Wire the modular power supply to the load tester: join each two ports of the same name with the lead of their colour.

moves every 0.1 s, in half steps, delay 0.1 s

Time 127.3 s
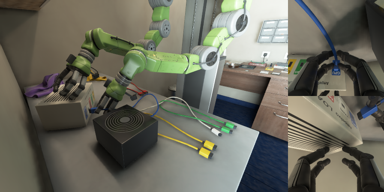C524 R425545362459570441582500443032t518476646i518524646m482524647r482476646e501515455 L455569366440579490517500401001t519508646i518492646m482490643r482512644e564521399

R500524502
hold
Ri500500501
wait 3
Rt501499501i500500502 L498502498
hold
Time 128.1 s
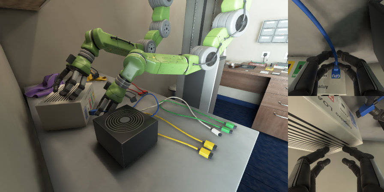C524 R424545362459570441582499443032t518476646i518524646m482524647r482476646e500515455 L454571366440579490517500402001t519508646i518492646m482490643r482512644e564521399

L498500500
L498500500500500498500
hold
hold
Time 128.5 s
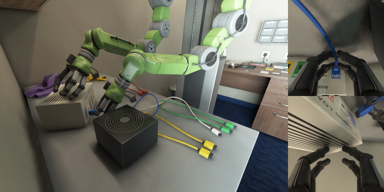C524 R425545362459570441582499443031t518476647i518523646m482524647r482476646e500515455 L454571366440580490517500402001t519508646i518492646m482490643r482512644e563521399

hold
Ri500501501 L498502498496500502500
Rt502500501 L498504498494500503500
L496506498494498503500
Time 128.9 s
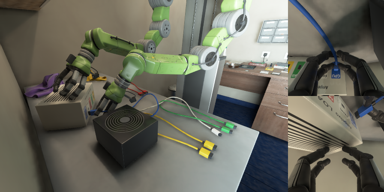C524 R425545362460570441582499443031t518476647i518524646m482524647r482476646e500515455 L454571365440579488517499402001t519508646i518492646m482490643r482512644e563521399

L494506499494498503500
Ri500501501 L494504499
L494502499
Rt501498500 L494500497
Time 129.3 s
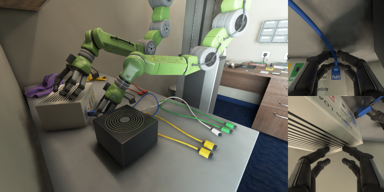C524 R424545362459570441582500443031t518477647i518524647m482524647r482476646e500515455 L453572365439578485518496402001t519508646i518492646m482490643r482512644e563522400

L492500499
L492500499
L492500499
R502524502 L492498497
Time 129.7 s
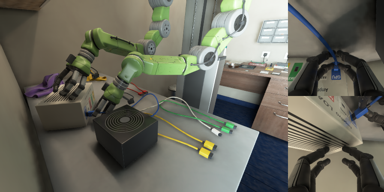C524 R424545362459570441582500443031t518476646i518524646m482524647r482476646e500515455 L451572365439578485518496402001t519508646i518492646m482489643r482512644e562521399

Rt501499501 L490498497
R504524504 L488498497
R504524504i500503502 L486498498
R506524503 L481496496
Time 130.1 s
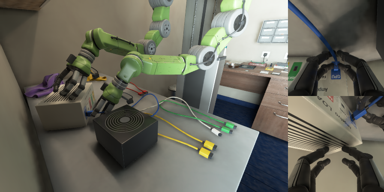C524 R425545362459570441582500443031t518475647i518522647m482524647r482476646e501515455 L450572365439578485518496402001t519508646i518492646m482489643r482512644e561521399

L481494496
Ri500505501 L481494496
Rt501501500 L488500499
Rt501502500i500506501
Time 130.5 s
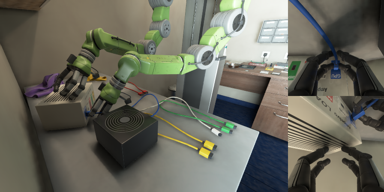C524 R425545362459569441582500443031t518474647i518522647m482524647r482476646e501515455 L449571364439578485518496402001t519508646i518492646m482489643r482512644e559520398

hold
Ri500507501 L488498497
hold
Rt502503499
R504524504i500507502
hold
R502524504i500507502 L492500499
R500524502 L496500500
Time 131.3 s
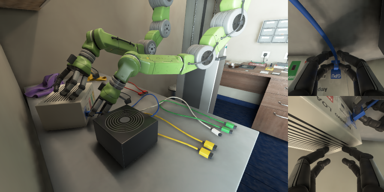C524 R425545362459569441582500443032t518475647i518523646m482524647r482476646e501515455 L448571364439578485518496402001t519508646i518492646m482489643r482512644e559520398

R498524502i500507502 L500502500
Rt501502500i500507502 L502504500
L502504500500500500500
R502524502502502498500
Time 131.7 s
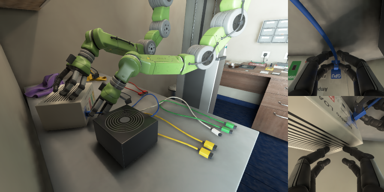C524 R424545362459570441582500443032t519477646i518525646m482524647r482476646e500515455 L449571364439578485518496402001t519508646i518492646m482489643r482512644e560520398

hold
Ri500504502
Rt501499500
Ri500504502
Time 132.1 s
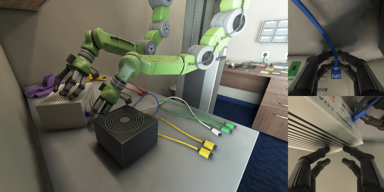C524 R424545362459570441582500443032t519478646i518526646m482524647r482476646e501515455 L449571364439578485518496402001t519508646i518492646m482489643r482512644e560520399

Ri500503502
Rt501499501 L502504500
hold
Rt501499501
